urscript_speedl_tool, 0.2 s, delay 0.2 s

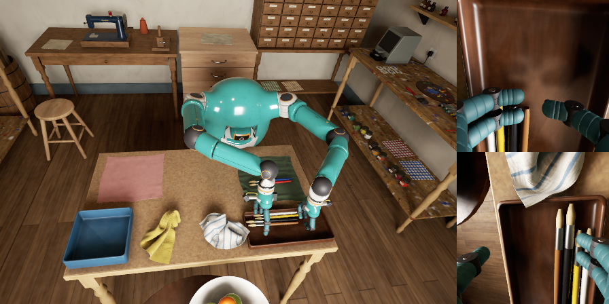R 196 914 577, 4 96 -27, -12 27 96, 101, tips 0 -59 145, 12 58 147, -12 59 146. L 386 969 615, -1 100 0, 13 0 -99, 18, tips 0 18 129, 12 -17 131, -12 -17 131. Base. Camera 1000, 5 69 72, 100 -7 0

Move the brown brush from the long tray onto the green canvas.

speedl(in_tool([0.000, 0.000, 0.000, 0.00, 0.00, 0.00]), a=5) # right
rq_move(52) # right
set_thumb([0.000, 0.000, 0.000]) # right
set_index([0.000, 0.000, 0.000]) # right
set_middle([0.000, 0.000, 0.000]) # right
speedl(in_tool([-0.028, 0.005, 0.027, 0.15, 0.02, 0.00]), a=5) # left
rq_move(219) # left
set_thumb([0.000, 0.000, 0.000]) # left
set_index([0.000, 0.000, 0.000]) # left
set_middle([0.000, 0.000, 0.000]) # left
set_base([0.000, 0.000, 0.00])
